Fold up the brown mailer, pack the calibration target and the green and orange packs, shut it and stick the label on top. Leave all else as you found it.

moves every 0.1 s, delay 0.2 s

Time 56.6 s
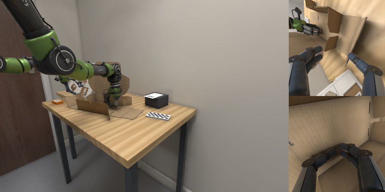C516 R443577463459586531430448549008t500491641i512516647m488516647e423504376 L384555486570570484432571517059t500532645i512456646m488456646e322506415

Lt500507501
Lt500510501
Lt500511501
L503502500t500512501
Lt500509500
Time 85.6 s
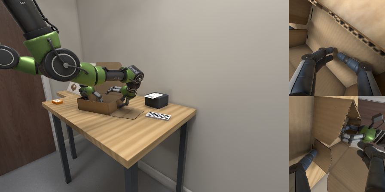C516 R451564456423547543442420484103t500439645i512559647m488559646e429507365 L425577462550587504414550493008t500510642i512484647m488484647e345501411

R486503528
Rt500501500
hold
hold
hold
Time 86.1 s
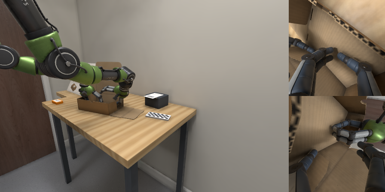C516 R442565466423547543443420484102t500440646i512559647m488559646e429505370 L425577462550587504414550493008t500510642i512484647m488484647e345501411

R501500499t500503500i500497500m500495500
R510496483t500511500i500489500m500487500
R522493465i500489500
R536491455499501500500t500511500i500489500m500494501
R547491454497502502500t500504500i500496500m500495501
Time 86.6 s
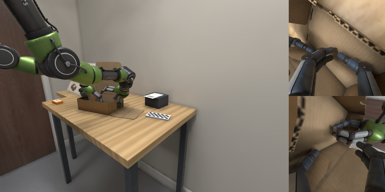C516 R445564462423547543442420484085t500449646i512552647m488549646e429506367 L425577462550587504414550493008t500510642i512484647m488484647e345501411

R555490461491505505500t500504500i500495500m500497500
R559490467485509509500t500505500i500496500m500494500
R560489471481511511500t500502500i500497500m500498500
R560489473479512512500t500507499i500494500m500495500
R559494474481512511500t500499500i500500499m500501500
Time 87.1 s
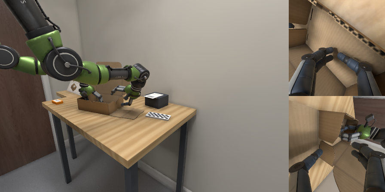C516 R466560447423547544448415499071t500456646i512544647m488544647e437505366 L425577462550587504414550493008t500510642i512484647m488484647e345501411

R558502474484512510500i500501500
R556514475489511507500t500496500
R551522477494509505500
R536520483497506502500
hold
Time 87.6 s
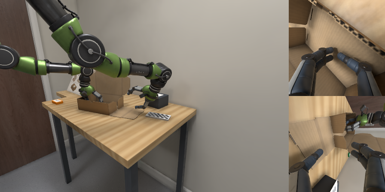C516 R489562437424545547461411523072t500455646i512544647m488544647e456494371 L425577462550587504414550493008t500510642i512484647m488484647e345501411

R507505496
R502502500500501499500
hold
hold
hold
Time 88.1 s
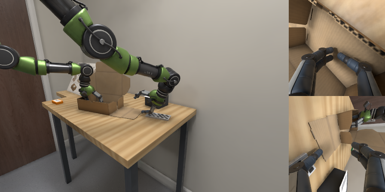C516 R495565435425545549462411525073t500454646i512544647m488544647e462490372 L425577462550587504414550493008t500510642i512484647m488484647e345501411

R493503496498504498500
R488505491496507496500
R486510491496507496500
R489512495
R494510499
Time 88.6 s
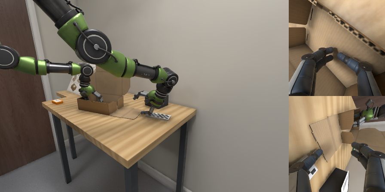C516 R492566433430549552461413529073t500454646i512544647m488544647e455496367 L425577462550587504414550493008t500510642i512484647m488484647e345501411

R497507501
R495503503
R490502505
R486501507
R485501507t500498500
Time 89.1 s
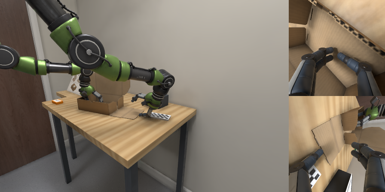C516 R490569433431550552460413530072t500456645i512544647m488544647e452497367 L425577462550587504414550493008t500510642i512484647m488484647e345501411

R487501506
hold
R490501505500500501500
R490498505500500501500
R489494505498500500500t500504502
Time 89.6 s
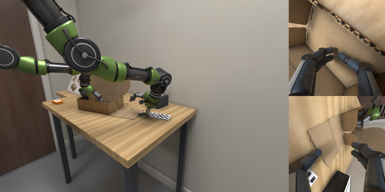C516 R489568434432552552458415531076t500451645i512544647m488544647e449499366 L425576462550587505414550493009t500510642i512484647m488484647e345501411

R488490506497500498500
R486485507496500497500t500509502
R484482508496500496500t500512501
R482481509495500495500t500515501
R479482510495500495500t500517500
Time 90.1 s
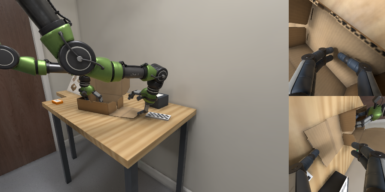C516 R486564435435558550454418535082t500445646i512544647m488544647e445501365 L425576462550587505414550493009t500511642i512484647m488484647e344501411

R477484512495500495500t500518500
R474487513495500496500t500519500
R472490514495500497500t500518500
R472493514496499497500t500515500
R478498512
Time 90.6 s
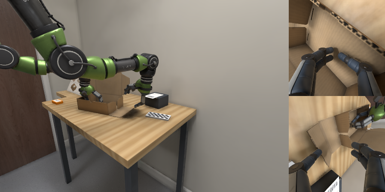C516 R481556437444570544444429542069t500459645i512544647m488544647e437505364 L425576463550587505414550493010t500511642i512484647m488484647e345500411

Rt500500501
R494502505t500495502
Rt500491502
Rt500488502
Rt500486501
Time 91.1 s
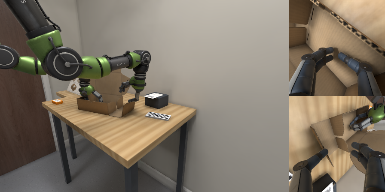C516 R475555440445572542442431543059t500469645i512544647m488544647e434506365 L425576463550587505414550493010t500511642i512484647m488484647e345500411

Rt500484501
R497505502500500501500t500483501
Rt500483501
Rt500484500
Rt500484500
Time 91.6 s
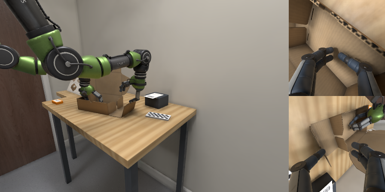C516 R476554440445572542442431543068t500460645i512544647m488544647e435505365 L425576463550587505414550493010t500511642i512484647m488484647e345500411

hold
Rt500488500
hold
Rt500494500
Rt500497501
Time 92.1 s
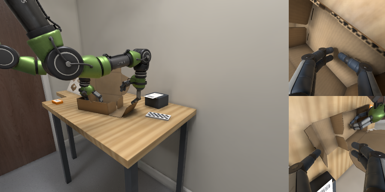C516 R477553440447573542441432543080t500448645i512544647m488544647e435505365 L425576463550587505414550493010t500511642i512484647m488484647e345500411

Rt500501501
Rt500504501
Rt500506501
R492508501t500508502
Rt500507502
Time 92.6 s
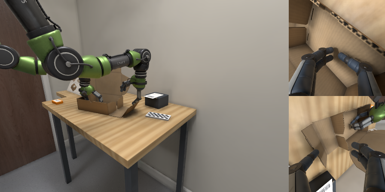C516 R477553440447574542440433543080t500447645i512544647m488544647e434506365 L425576463549587505413550493010t500511642i512484647m488484647e345501411

Rt500505501
Rt500502501
hold
Rt500495501
Rt500493501
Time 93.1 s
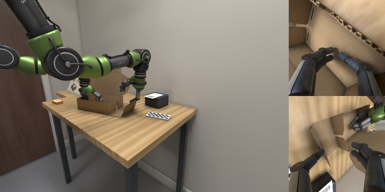C516 R476554440446573542441432543066t500461646i512544647m488544647e434506365 L425576463550587505414550493010t500511642i512484647m488484647e345500411

Rt500490500
Rt500489500
Rt500488500
Rt500488500
Rt500488500
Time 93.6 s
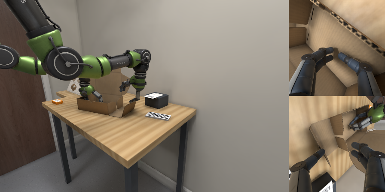C516 R476554440446573542442431543068t500459645i512544647m488544647e434505365 L425576463550587505414550493010t500511642i512484647m488484647e345500411

Rt500488500
Rt500488500
hold
hold
Rt500493501
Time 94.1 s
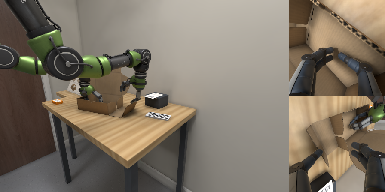C516 R476553440446573542441432543075t500453645i512544647m488544647e435505365 L425576463550587505414550493010t500511642i512484647m488484647e345500411

hold
Rt500497501
Rt500499501
Rt500501501
R495508500501500505500t500494501i500507500m500507500
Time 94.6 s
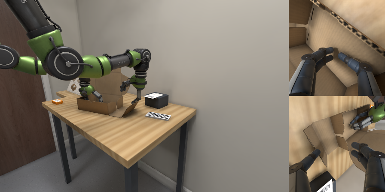C516 R477553440447574542441432543079t500448645i512544647m488544647e435505365 L425576463550587505414550493010t500511642i512484647m488484647e345500411

R506504494504495509500t500484500i500515500m500515500
R519503487507490513500t500482500
R528512479509490517500t500485499
R531521476511494516500t500495499
R519530480510498515500t500505500
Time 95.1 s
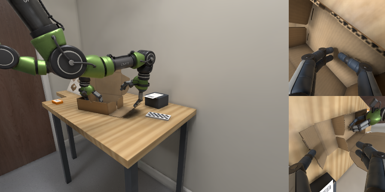C516 R481555437436566540445425535109t500432645i512558647m488558647e440503366 L425576463550587505414550493010t500511642i512484647m488484647e345501411

R500533489509500513500t500508501
R480526501507500510500
R466516510504500507500t500504500
R458507517
R456502519501500503500
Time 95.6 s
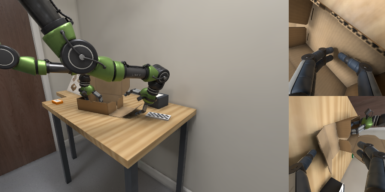C516 R481564433425548545458413525103t500439646i512559647m488559647e446501365 L425576463549587505414550493010t500511642i512484647m488484647e345501411

R461494517504498506500
R468487513507496511500
R475477510510495517500
R479470508512496521500t500502501
R478468509514498524500t500503501
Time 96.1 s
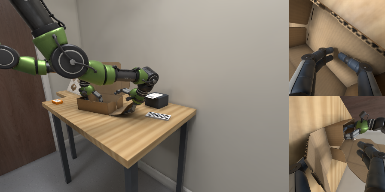C516 R466561439419538546467407519105t500437645i512559647m488559647e440504365 L425576463550587505414550493010t500511642i512484647m488484647e345501411

R476471510514499525500
R480480508511500519500t500504501
Rt500504501
R495495503503500505500t500505501
hold
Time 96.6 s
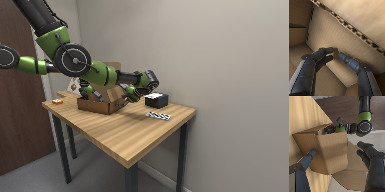C516 R458551442412507547493400503104t500438645i512559647m488559647e441503365 L425576463549587505413550493010t500511642i512484647m488484647e345501411

Rt500504501
hold
R499501501t500506500i500496500m500497500
R499505502501498502500t500505500m500496500
R498509503502496504500i500496500
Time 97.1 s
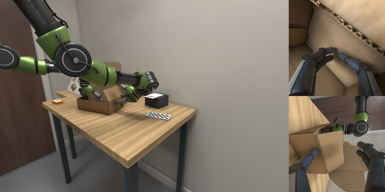C516 R458550442412505547495400502101t500441646i512559647m488559647e442503366 L425576463549587505413550493010t500511642i512484647m488484647e345501411

R498510503t500505500i500495500m500496500
R498510502t500505500m500496500
R497510502t500504500i500495500m500496500
R497509502500500500500t500504500i500495500m500496500
R496509502t500502500i500495500m500496500
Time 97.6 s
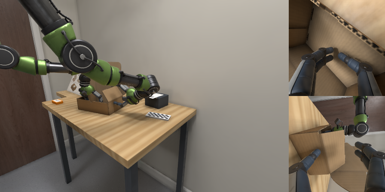C516 R458553442410502544498400501085t500451646i512552647m488553647e446500369 L425576463549587505413550493010t500511642i512484647m488484647e345501411

R496509502t500503500i500495500m500496500
R496509502499500499500i500495500m500496500
R495509503499500498500t500501500i500495500m500496500
R493508504496500494500i500496500m500495500
R491507505493500488500i500497500m500495500
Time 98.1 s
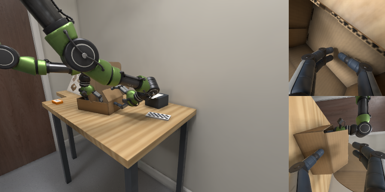C516 R458556442410504544496400501071t500458645i512545647m488547647e446499370 L425576463549587505413550493010t500511642i512484647m488484647e345501411

R489506505491500483500t500499501i500499500m500499500
R487506506490500480500t500498501i500498500m500497500
R487506506489500480500m500497500
R487505506489500480500i500498500
R488505506489501480500
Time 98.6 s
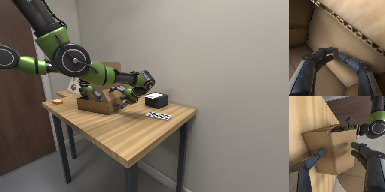C516 R456558443413525543477403511066t500460645i512542647m488543647e440503367 L425576463549587505413550493010t500511642i512484647m488484647e345501411

R488505506489501479500
R489505506489500479500i500499500
R489506506489500479500
R489507506489500479500t500505500i500496500m500496500
R490509505489500479500t500507500
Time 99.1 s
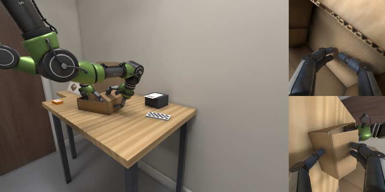C516 R452561445427558536448418526066t500458646i512541647m488541647e429507364 L425576463550587505414550493010t500511642i512484647m488484647e345501411

R493508504491500483500i500496500
R495508503494500487500
R497508502496500492500t500503500m500498500
R498509501497500494500i500498500
R498509501497500495500m500498500
